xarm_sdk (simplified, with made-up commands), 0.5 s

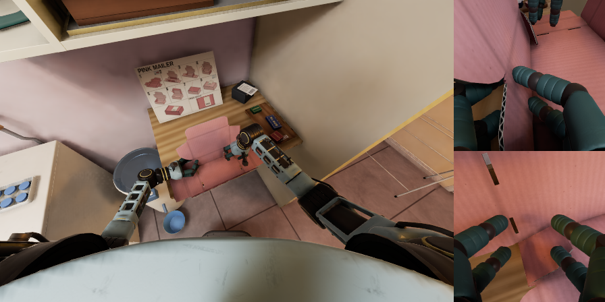R 504 -32 906, 16 26 -95, -22 95 22, 40, tips 18 -28 131, 19 28 131, -19 31 131, -19 -28 131. L 459 147 894, 45 -86 -24, -89 -41 -19, 0, tips 19 -8 124, 19 -22 129, -19 -9 128, -19 5 129. Base. Head 0 58. Camera 122 1 1556, 53 0 -85, 0 -100 0
right.set_servo_cartesian([503.7, -32.4, 906.3, 167.0, 12.0, -169.4])
right.set_gripper_position(303)
right.move_thumb(18.5, -27.8, 131.0)
right.move_index(18.6, 28.3, 130.7)
right.move_middle(-18.6, 30.5, 131.3)
right.move_ring(-18.6, -27.6, 131.0)
left.set_servo_cartesian([459.3, 147.0, 893.6, -141.6, -71.8, -102.2])
left.set_gripper_position(0)
left.move_thumb(18.9, -8.3, 124.2)
left.move_index(18.6, -22.3, 129.0)
left.move_middle(-18.6, -8.8, 127.5)
left.move_ring(-18.6, 5.0, 128.8)
base.move(0.0, 0.0, 0.0)
head.move(0.0, 58.0)

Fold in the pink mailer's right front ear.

right.set_servo_cartesian([462.9, -90.8, 947.9, 165.4, -2.2, -206.6])
right.set_gripper_position(306)
right.move_thumb(18.5, -27.9, 131.1)
right.move_index(18.6, 28.8, 131.4)
right.move_middle(-18.6, 29.4, 131.2)
right.move_ring(-18.6, -27.7, 130.9)
left.set_servo_cartesian([459.1, 146.3, 893.0, -141.1, -71.6, -102.7])
left.move_thumb(18.7, -15.4, 119.2)
left.move_index(18.6, -1.3, 121.0)
left.move_middle(-18.6, 14.1, 112.7)
left.move_ring(-18.6, -21.3, 110.6)
base.move(0.2, 0.1, 0.0)
